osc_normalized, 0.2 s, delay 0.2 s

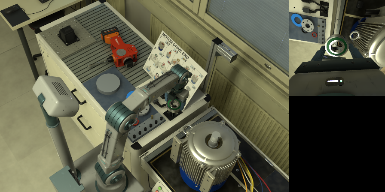R 486 41 380, 0 0 -100, 24 -97 0, 79. Base. Camera -273 -620 1798, 38 45 -81, 78 -63 2

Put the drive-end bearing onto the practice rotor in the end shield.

[0.030, -0.284, 0.114, 0.000, 0.000, 0.000, -0.25, 0.000, 0.000, 0.000]
